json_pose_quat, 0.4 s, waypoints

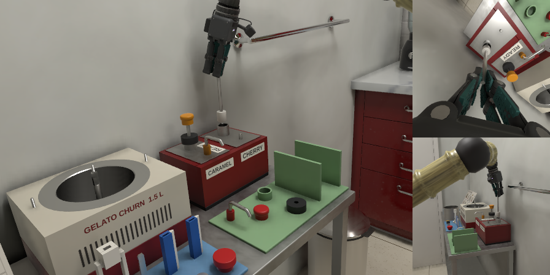R 814 69 329, 32 12 -94, -36 93 -1, 9. Camera 117 805 496, 67 -65 -34, -72 -69 -10
{"arm": {"position": [0.814, 0.069, 0.329], "rotation": [0.171, -0.183, 0.968, 0.029], "gripper": 0.009}}

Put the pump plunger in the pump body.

{"arm": {"position": [0.814, 0.068, 0.270], "rotation": [0.167, -0.182, 0.968, 0.032], "gripper": 0.000}}
